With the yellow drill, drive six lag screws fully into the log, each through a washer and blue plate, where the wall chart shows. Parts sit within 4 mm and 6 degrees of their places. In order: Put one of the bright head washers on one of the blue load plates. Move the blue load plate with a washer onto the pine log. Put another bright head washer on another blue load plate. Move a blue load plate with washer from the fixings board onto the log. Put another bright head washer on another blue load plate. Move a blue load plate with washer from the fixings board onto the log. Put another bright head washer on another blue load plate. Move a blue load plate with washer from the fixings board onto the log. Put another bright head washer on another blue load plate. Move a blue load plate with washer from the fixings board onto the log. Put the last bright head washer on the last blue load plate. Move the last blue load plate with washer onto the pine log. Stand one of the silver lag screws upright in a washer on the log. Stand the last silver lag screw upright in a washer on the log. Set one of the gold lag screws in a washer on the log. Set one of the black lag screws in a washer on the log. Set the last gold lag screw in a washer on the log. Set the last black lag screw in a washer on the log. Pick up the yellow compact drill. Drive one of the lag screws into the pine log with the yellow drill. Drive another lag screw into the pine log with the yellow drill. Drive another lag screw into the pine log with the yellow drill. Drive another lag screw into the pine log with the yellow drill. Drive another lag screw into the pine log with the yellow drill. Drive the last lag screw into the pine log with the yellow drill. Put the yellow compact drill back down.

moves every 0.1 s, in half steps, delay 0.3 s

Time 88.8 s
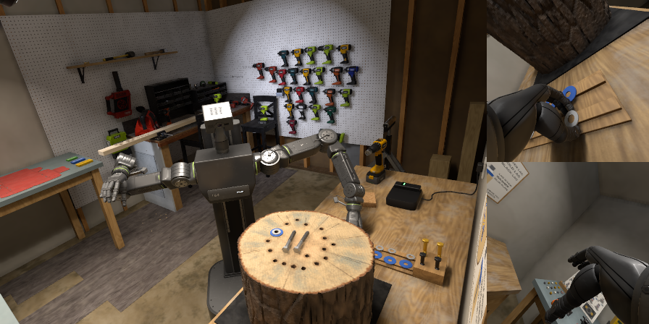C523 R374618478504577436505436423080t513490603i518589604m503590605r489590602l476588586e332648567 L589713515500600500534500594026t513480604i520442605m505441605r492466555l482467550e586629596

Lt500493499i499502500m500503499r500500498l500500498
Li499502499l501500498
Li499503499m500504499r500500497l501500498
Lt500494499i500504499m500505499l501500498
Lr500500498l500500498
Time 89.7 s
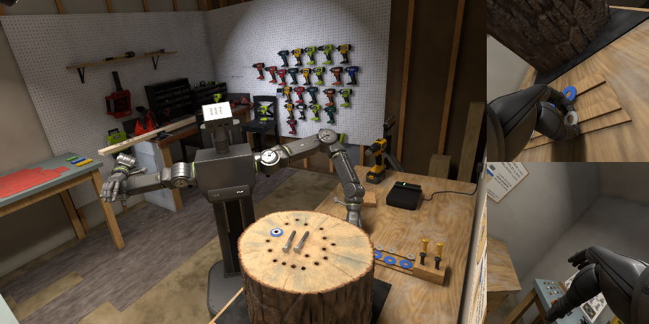C523 R374618478504577436505436423080t513490603i518589604m503590605r489590602l476588586e332648567 L589713515500600500534500594022t513478604i520444605m505442605r492466552l483467547e586629596

L496474498
L485466485
L470470466t500496499i499502500m500503499r499499499
L459482451r499499500
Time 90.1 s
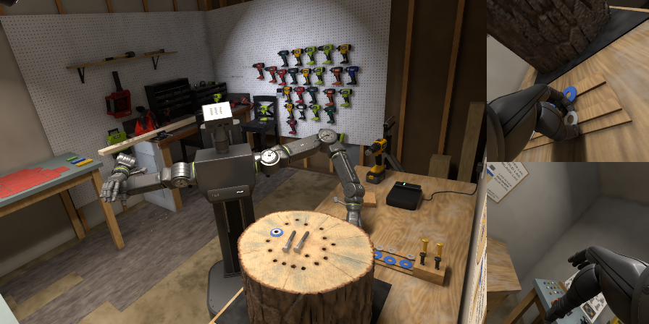C523 R374618478504577436505436423080t513490603i518589604m503590605r489590602l476588586e332648567 L589711514500600500534500594022t513478604i520444605m505442605r492466549l482466545e586629597

L455498445500500502500
L463510456r500500501
L476518472
L487518487
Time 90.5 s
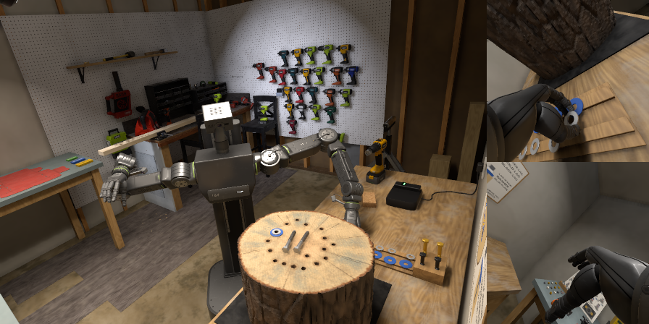C523 R374618478504577436505436423080t513490603i518589604m503590605r489590602l476588586e332648567 L583708507500600501534499594023t513479604i520444606m505442605r491465549l482466545e587628593

hold
hold
hold
Lt500493499m500503499
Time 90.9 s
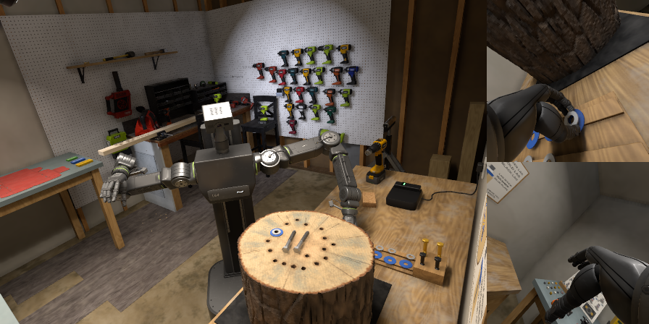C523 R374618478504577436505436423080t513490603i518589604m503590605r489590602l476588586e332648567 L580711504499600500533500594023t513479604i520444605m505443605r492465550l482466545e588630589

Lm500504499
Lt500494499m500503499
Lt500498500i500501500m500501500
Lt500501500i500499500m500499500
Lt500502500i500498500m500498500
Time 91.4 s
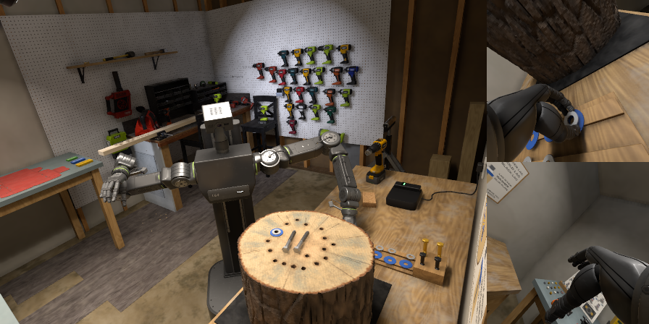C523 R374618478504577436505436424080t513490603i518589604m503590605r489590602l476588586e332648567 L580711504499600500533500594022t513479604i520444605m506443605r492465550l482466545e588630589

Lt500502500i500497500m500497500
Lt500502499i500496500m500497500
Lt500505499i500491500m500493500r500500501l500500501
Lt500511500i500484500m500487500r500500502l500500502
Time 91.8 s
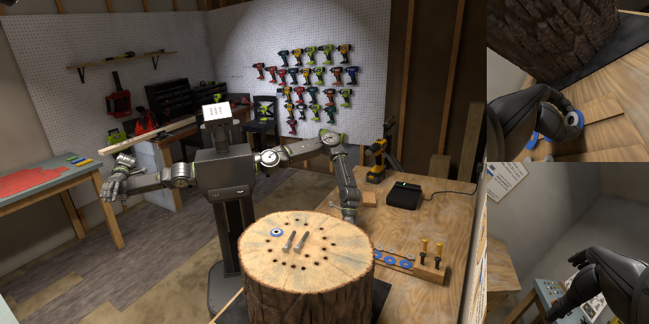C523 R374618478504577436505436423080t513490603i518589604m503590605r489590602l476588586e332648567 L580711504499600500533500594025t513481605i520444605m505442605r492465550l482466545e588630589

Li500484500m500485500r500500503l500500502
Li500492500m500491500l500500502
Li500499500m500498500
Li500502500m500502500r500500502l500500501
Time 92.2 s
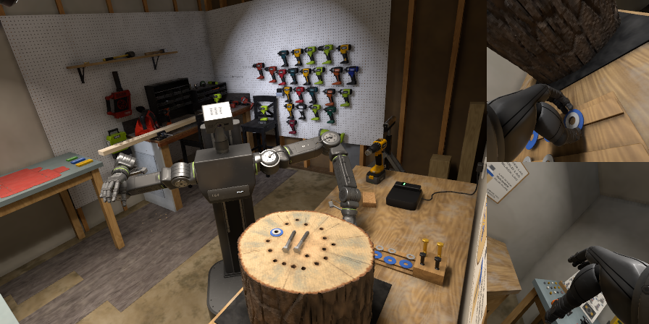C523 R374619478504577436505436423080t513490603i518589604m503590605r489590602l476588586e332648567 L580711504499600500534500594043t513488604i520432605m506432605r492465551l482466546e588630589

Ll500500501
L500502500l500500501
L500506500
L502508498r500501501
L502510498
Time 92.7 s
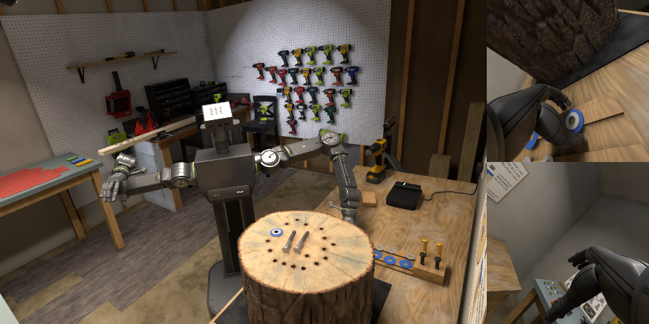C523 R374618478504577436505436423080t513490603i518589604m503590605r489590602l476588586e332648567 L580711504500600500534500594052t513493604i520428605m505428605r492465554l482466548e588630589

hold
hold
Ll501501501
hold
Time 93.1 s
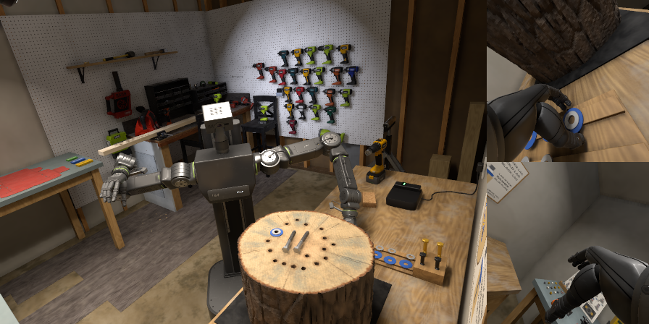C523 R374618478504577436505436423080t513490603i518589604m503590605r489590602l476588586e332648567 L580712503500600500534500594051t513493604i520428605m505428605r492466555l481466549e588631588

hold
Lt500495500i500505500m500505500
hold
Lt500495500i500505500m500505500
Lt500496500i500505500m500505500
Lt500496500i500505500m500504500
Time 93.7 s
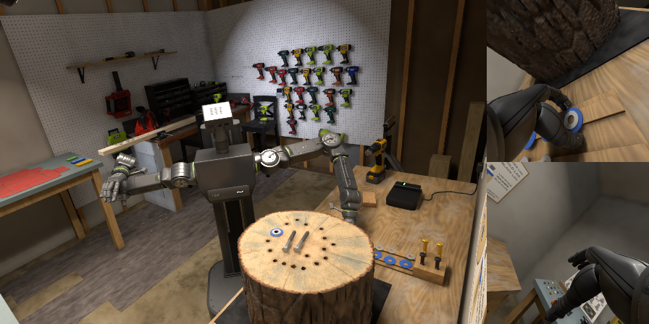C523 R374618478504577436505436423080t513490603i518589604m503590605r489590602l476588586e332648567 L580713503500600500534500594045t513490604i520432605m505432605r492466555l482467550e588631588

Lt500496500i500505500m500504500
Lt500501500i500499500m500505500
Lt500497500i500501500m500501500
Lt500492499i500503500m500502500r500500498l500500498
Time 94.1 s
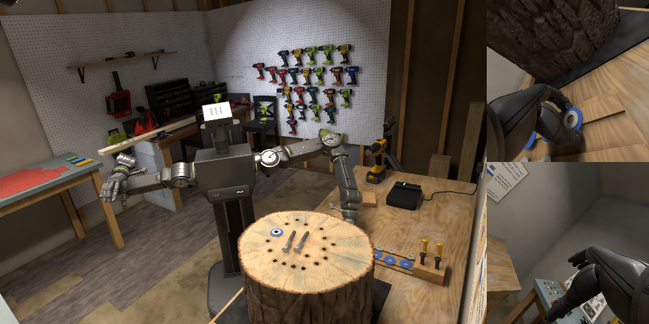C523 R374618478504577436505436423080t513490603i518589604m503590605r489590602l476588586e332648567 L580713503500600500534500594038t513487605i520436605m505436605r492466555l482467550e588631588

Lt500490499
Li500504499m500503499r500500497
Li500505499m500504499l500500498
Lm500505499r500500498
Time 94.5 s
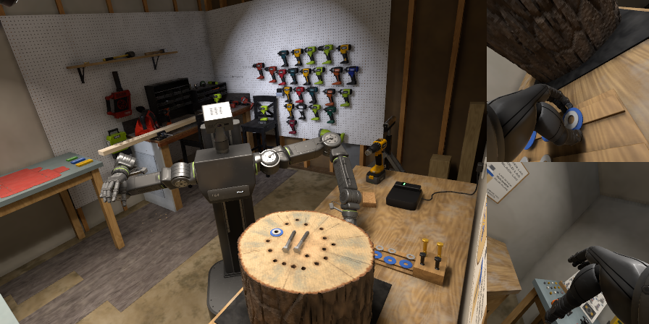C523 R374618478504577436505436423080t513490603i518589604m503590605r489590602l476588586e332648567 L580713503500600500534500594037t513486605i520436606m506436605r492466554l482467548e588631588

Lt501492499r500500498l501499498
hold
Lr500500498l500499498
hold
Le500494498
Lr500499499
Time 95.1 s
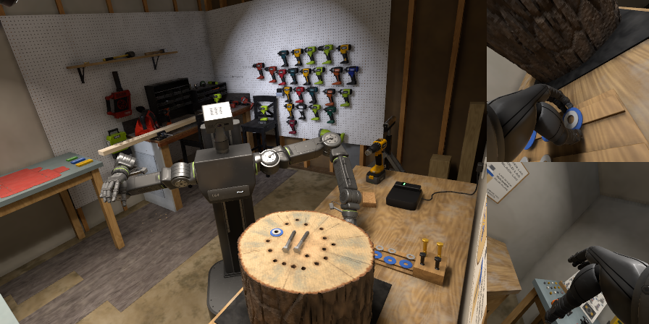C523 R374618478504577436505436423080t513490603i518589604m503590605r489590602l476588586e332648567 L580713503500600500534500594036t513486605i520437605m506437605r492466551l482466546e588631588

L500498502e499482490
L500482502e498480500
L498462502e495476510
L494430498e493472522
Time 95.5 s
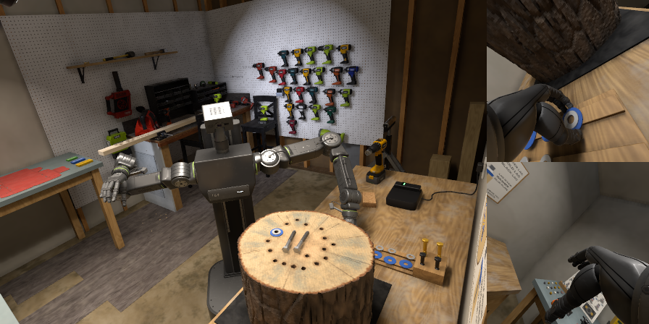C523 R374618478504577436505436423080t513490603i518589604m503590605r489590602l476588586e332648567 L580713503499600500534500594036t513486605i520437605m506437605r492466549l482466544e588630587

L490406495500498500500e489462523
L481386489500496500500e488464527
L473374484e488466525
L465370480498494500500
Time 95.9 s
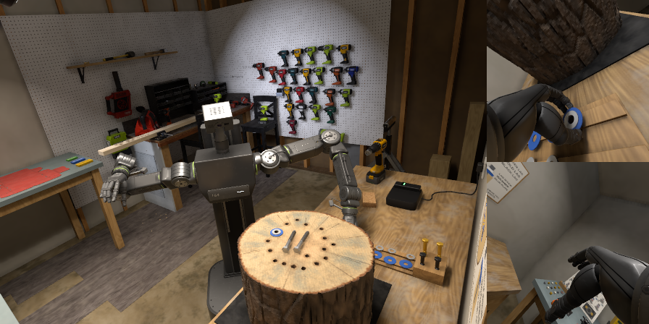C523 R374619478504577436505436423080t513490603i518589604m503590605r489590602l476588586e332648567 L580708503500600500534500594036t513486605i520437605m506437605r492465549l482466544e588627588

L463370478500494500500
L463370478500494500500
L461368476500494500500
L461368478
